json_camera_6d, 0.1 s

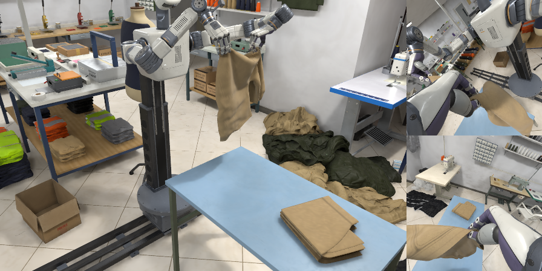R 105 -383 1459, 30 76 58, 50 40 -77, 0, tips 17 40 126, 23 53 126, 4 48 125, -13 47 122, -28 49 110. L 264 -437 1673, -14 89 44, 98 7 19, 0, tips 16 -33 123, 21 -47 125, 3 -44 124, -12 -47 122, -28 -88 110. Base. Camera 1725, 0 -89 -46
{"right": {"position": [0.105, -0.383, 1.459], "rotation": [0.812, -0.522, 0.261, 0.502, 0.396, -0.769], "gripper": 0.000, "thumb": [0.017, 0.040, 0.126], "index": [0.023, 0.053, 0.126], "middle": [0.004, 0.048, 0.125], "ring": [-0.013, 0.047, 0.122], "little": [-0.028, 0.049, 0.110]}, "left": {"position": [0.264, -0.437, 1.673], "rotation": [-0.137, -0.455, 0.880, 0.980, 0.066, 0.186], "gripper": 0.000, "thumb": [0.016, -0.033, 0.123], "index": [0.021, -0.047, 0.125], "middle": [0.003, -0.044, 0.124], "ring": [-0.012, -0.047, 0.122], "little": [-0.028, -0.088, 0.110]}, "base": [0.000, 0.000, 0.000]}

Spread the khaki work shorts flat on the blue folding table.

{"right": {"position": [0.103, -0.383, 1.458], "rotation": [0.812, -0.523, 0.260, 0.502, 0.397, -0.769], "gripper": 0.000, "thumb": [0.020, 0.080, 0.105], "index": [0.018, 0.029, 0.116], "middle": [0.005, 0.039, 0.120], "ring": [-0.013, 0.048, 0.122], "little": [-0.028, 0.049, 0.110]}, "left": {"position": [0.263, -0.437, 1.672], "rotation": [-0.137, -0.456, 0.879, 0.981, 0.064, 0.186], "gripper": 0.000, "thumb": [0.020, -0.063, 0.109], "index": [0.018, -0.029, 0.115], "middle": [0.005, -0.038, 0.120], "ring": [-0.012, -0.048, 0.122], "little": [-0.027, -0.088, 0.110]}, "base": [0.000, 0.000, 0.000]}
